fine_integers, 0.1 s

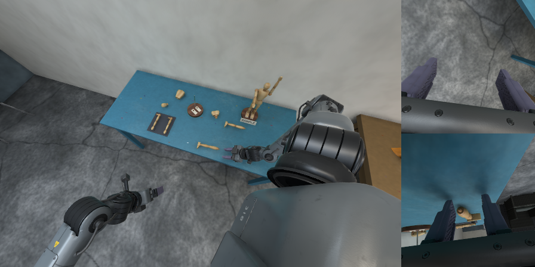R 194 -350 23, 68 20 -70, -28 96 0, 43. L 387 67 236, 1 -26 -97, -67 -72 18, 94. Base. Camera 193 -50 912, 22 -34 -91, -83 -55 0
19387,-34961,2316,-3297,23340,1398,4265,38727,6714,23597,27040,-10462,1572,9400,0,0,0

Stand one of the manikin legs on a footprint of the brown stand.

20664,-35085,3216,-3398,23327,1441,4265,38747,6704,23604,27040,-10461,1574,9400,2,-13,1
